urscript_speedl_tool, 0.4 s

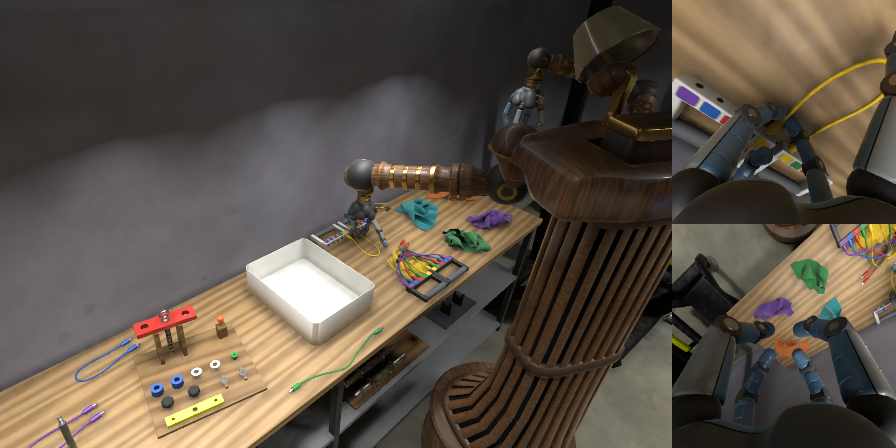R 782 644 1762, 0 100 0, -79 0 62, 44, tips 0 -32 178, 31 0 179, 0 31 178, -32 0 179. L 173 1151 1710, 0 100 0, 70 0 -72, 163, tips 0 148 155, 12 3 179, 0 -34 132, -11 3 179. Base. Camera 1170, 3 54 84, 100 -5 0

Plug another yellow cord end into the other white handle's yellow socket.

speedl(in_tool([0.000, 0.000, 0.000, 0.00, 0.00, 0.00]), a=5) # right
rq_move(198) # right
set_thumb([0.000, 0.000, 0.000]) # right
set_index([0.000, 0.000, 0.000]) # right
set_middle([0.000, 0.000, 0.000]) # right
set_ring([0.000, 0.000, 0.000]) # right
speedl(in_tool([0.000, -0.003, 0.000, 0.00, 0.00, 0.00]), a=5) # left
rq_move(42) # left
set_thumb([0.000, 0.000, 0.000]) # left
set_index([-0.011, -0.022, -0.010]) # left
set_middle([0.000, 0.000, 0.000]) # left
set_ring([0.013, -0.023, -0.012]) # left
set_base([0.000, 0.000, 0.000])
